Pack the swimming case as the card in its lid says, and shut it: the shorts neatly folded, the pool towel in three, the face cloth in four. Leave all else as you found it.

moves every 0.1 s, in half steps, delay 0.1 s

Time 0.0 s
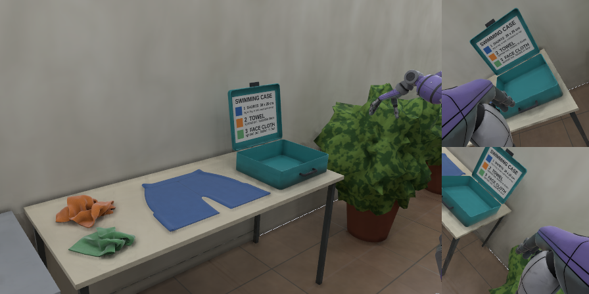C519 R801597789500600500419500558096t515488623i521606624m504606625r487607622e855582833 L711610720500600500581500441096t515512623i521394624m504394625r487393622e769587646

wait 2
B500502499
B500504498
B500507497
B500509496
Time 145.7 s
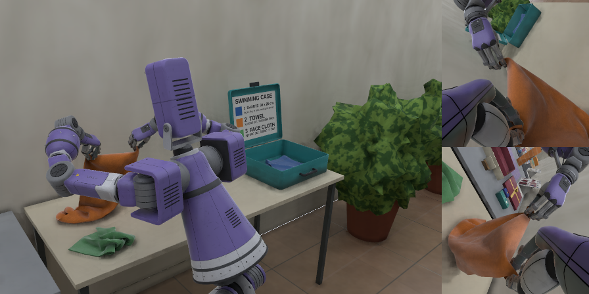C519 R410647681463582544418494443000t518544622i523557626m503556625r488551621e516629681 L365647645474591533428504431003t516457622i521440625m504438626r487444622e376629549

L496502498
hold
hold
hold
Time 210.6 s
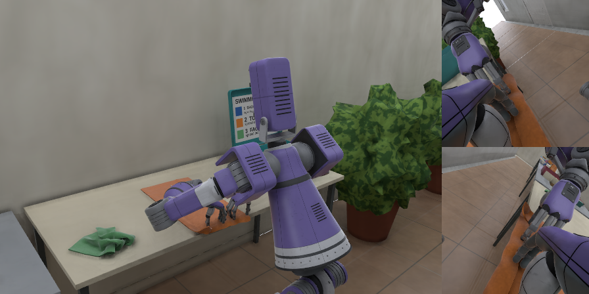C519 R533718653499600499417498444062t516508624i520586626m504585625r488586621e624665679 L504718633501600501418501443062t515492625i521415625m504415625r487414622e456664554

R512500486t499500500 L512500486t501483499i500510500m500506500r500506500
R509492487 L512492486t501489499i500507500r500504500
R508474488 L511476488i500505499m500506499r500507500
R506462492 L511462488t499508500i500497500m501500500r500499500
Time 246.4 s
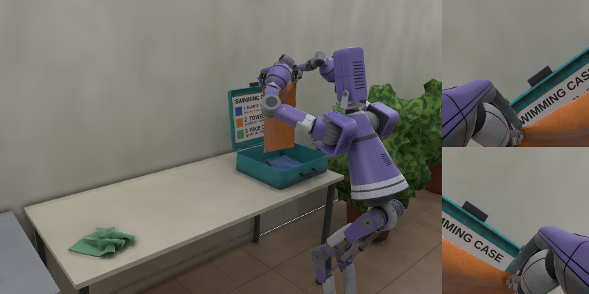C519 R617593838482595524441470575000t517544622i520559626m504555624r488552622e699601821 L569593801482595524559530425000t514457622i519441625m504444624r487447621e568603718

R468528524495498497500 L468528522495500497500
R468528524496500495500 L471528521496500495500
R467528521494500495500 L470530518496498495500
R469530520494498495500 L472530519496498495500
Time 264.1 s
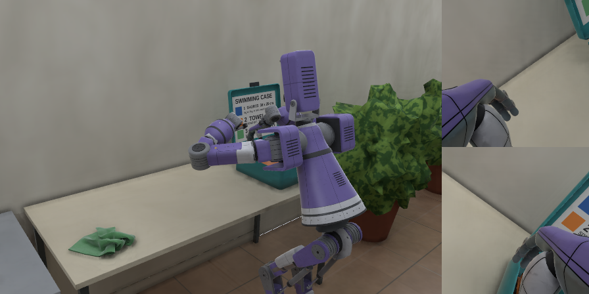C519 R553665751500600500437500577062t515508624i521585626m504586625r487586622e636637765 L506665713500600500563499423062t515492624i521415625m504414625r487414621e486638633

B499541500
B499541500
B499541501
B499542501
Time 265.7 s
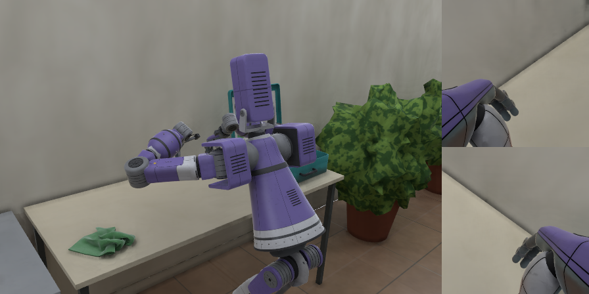C519 R497665705500600500437500577062t515508624i521585626m504586625r487586622e580637720 L451665667500600500564499423062t515492624i521415625m504414625r487414621e431638587

B499542500
B499541500
B500540500
B500540500
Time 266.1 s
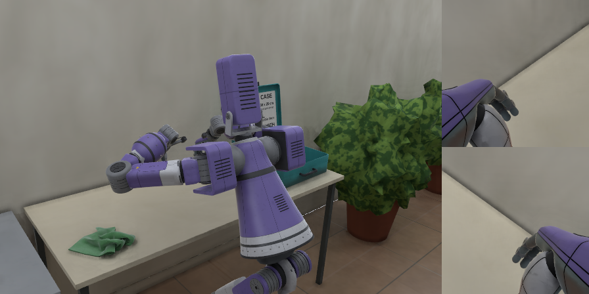C519 R483665694500600500437500577062t515508624i521585626m504586625r487586622e567637709 L437665656500600500564499423062t515492624i521415625m504414625r487414621e417638575

B499540500
B499540500
B499539500
B499538501
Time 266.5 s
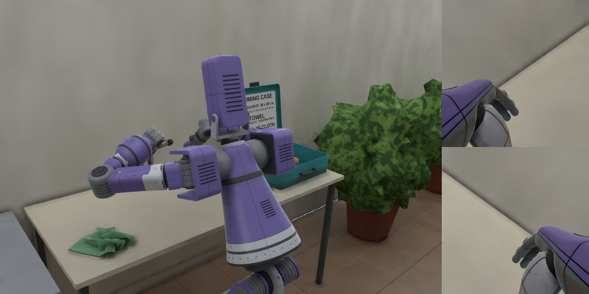C519 R470665683500600500437500577062t515508624i521585626m504586625r487586622e553637698 L424665645500600500564499423062t515492624i521415625m504414625r487414621e404638565

B499538501
B500537500
B500536500
B499536500
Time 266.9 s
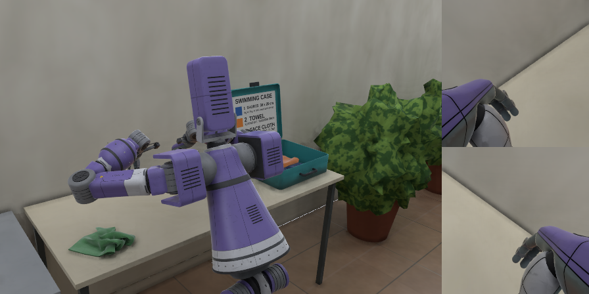C519 R458665673500600500436500577062t515508624i521585626m504586625r487586622e541637688 L411665635500600500564499423062t515492624i521415625m504414625r487414621e391638554

B499536500
B499535500
B500534500
B500533500
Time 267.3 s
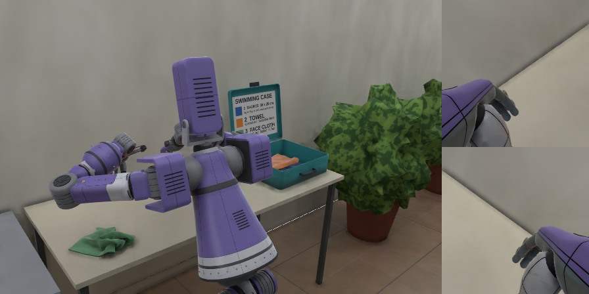C519 R446665663500600500436500577062t515508624i521585626m504586625r487586622e529637678 L400665625500600500564499423062t515492624i521415625m504414625r487414621e379638544

B499531500
B499531500
B499530500
B500529500
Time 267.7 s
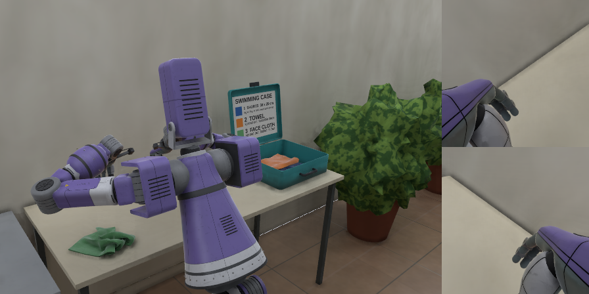C519 R436665654500600500436500577062t515508624i521585626m504586625r487586622e518637669 L389665616500600500564500423062t515492624i521415625m504414625r487414621e369638535

B500528501
B500528501
B499527500
B499525500
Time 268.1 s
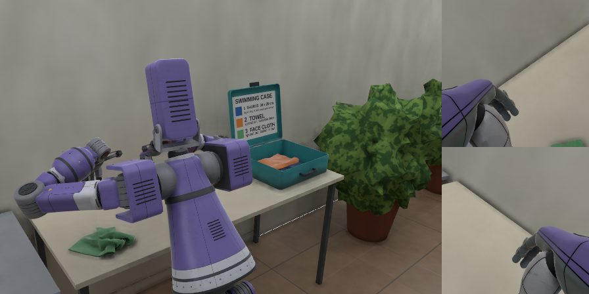C519 R426665647500600500436500577062t515508624i521585626m504586625r487586622e508637661 L379665608500600500564499423062t515492624i521415625m504414625r487414621e359638527

B500524500
B500523500
B500522500
B499521500
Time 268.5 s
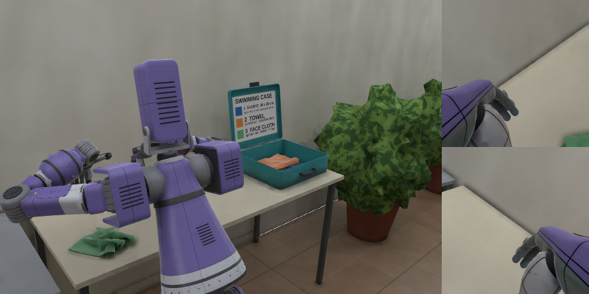C519 R418665640500600500436500577062t515508624i521585626m504586625r487586622e500637654 L371665602500600500564499423062t515492624i521415625m504414625r487414621e351638521

B499520500
B500519500
B500517500
B500516500
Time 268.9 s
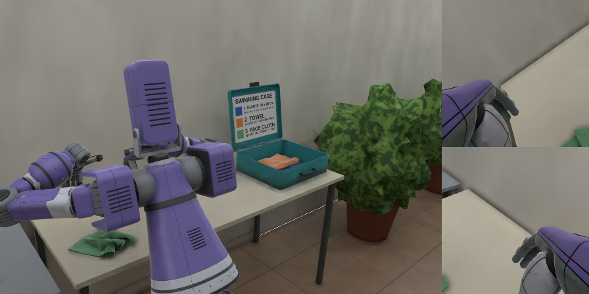C519 R411665634500600500436500577062t515508624i521585626m504586625r487586622e493637649 L365665596500600500564500423062t515492624i521415625m504414625r487414621e344638515

B500515500
B500514500
B499513500
B499512500
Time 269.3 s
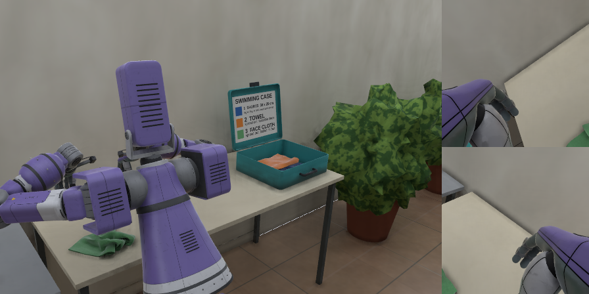C519 R406665630500600500436500577062t515508624i521585626m504586625r487586622e488637645 L360665592500600500564499423062t515492624i521415625m504414625r487414621e339638511

B500510500
B500509500
B500508500
B500507500
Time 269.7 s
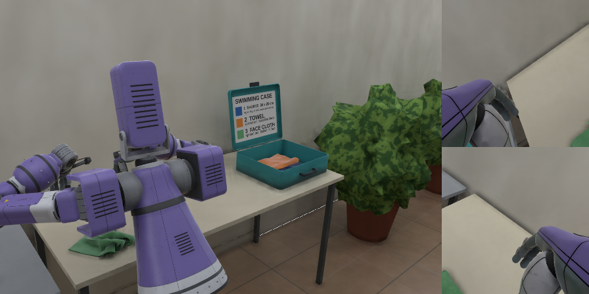C519 R403665628500600500436500577062t515508624i521585626m504586625r487586622e485637642 L357665590500600500564499423062t515492624i521415625m504414625r487414621e336638508

B500505500
B500503500
B500502500
hold
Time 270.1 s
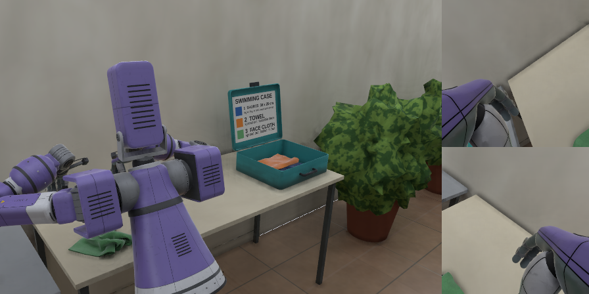C519 R402665626500600500436500577062t515508624i521585626m504586625r487586622e483637640 L355665588500600500564499423062t515492624i521415625m504414625r487414621e334638506

hold
hold
R496508498499488497500t500501500m500499500r500499500 L503510499t500499500m500501500
R490518497501474494500t500504500i500499500r500498500 L504522497500502500500i500501500m501500500r500501500
